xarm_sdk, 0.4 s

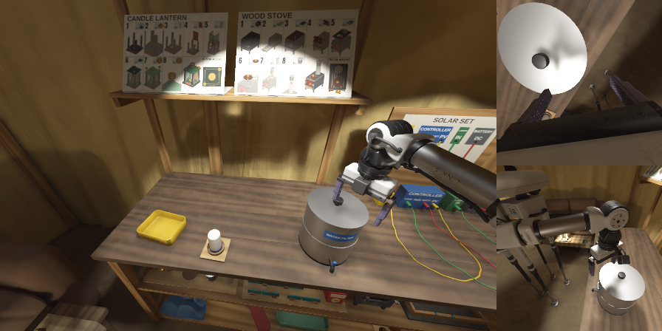R 703 -147 299, -2 0 -100, -58 -81 1, 110. Base. Camera 255 29 677, 80 27 -54, 32 -95 0
arm.set_servo_cartesian([703.4, -146.9, 298.6, 179.6, 0.8, -35.6])
arm.set_gripper_position(850)
base.move(0.0, 0.0, 0.0)

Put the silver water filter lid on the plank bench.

arm.set_servo_cartesian([782.5, -129.4, 301.5, 179.6, 0.6, -47.5])
base.move(-0.1, -0.1, 0.0)
